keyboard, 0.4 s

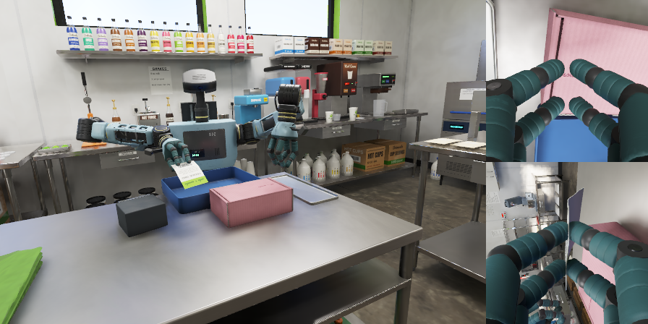R -204 213 891, 50 30 -81, -16 95 25, 0, tips 19 -4 130, 19 7 131, -19 5 130, -19 -7 130. L 118 230 918, -15 98 -10, -80 -18 -58, 3, tips 19 10 131, 19 -10 131, -19 -10 131, -19 10 131. Base. Camera 390, -1 24 97, 100 5 0

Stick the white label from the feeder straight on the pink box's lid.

R> d89 f9 w14 e3
